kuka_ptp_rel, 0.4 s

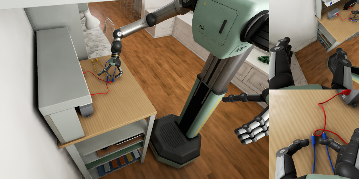R joints 19 52 -29 79 -56 2 104, 553 -315 30, 35 56 -76, 92 -37 15, 23, tips 0 -22 129, 23 103 129, 0 19 130, -23 102 130. L joints 111 120 -80 140 -68 18 172, 386 403 414, 65 -34 -68, -56 -82 -13, 126, tips 0 76 145, 23 -74 147, 0 -74 147, -23 -74 147. Torso joints 923. Base. Camera 788 517 783, -32 -63 -71, -91 41 5

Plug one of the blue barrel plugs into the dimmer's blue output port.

R: PTP_REL {A1 0.69, A2 -0.48, A3 -0.60, A4 -1.06, A5 -0.29, A6 0.24, A7 -0.85}
R: GRIP(20.9)
R: SET_thumb({thumb_x 0.0, thumb_y 2.1, thumb_z 0.1})
R: SET_index({index_x 0.0, index_y 0.3, index_z -0.6})
R: SET_middle({middle_x 0.0, middle_y -2.9, middle_z -1.1})
L: PTP_REL {A1 -0.01, A2 -0.04, A3 -0.04, A4 -0.05, A5 0.02, A6 -0.02, A7 -0.02}
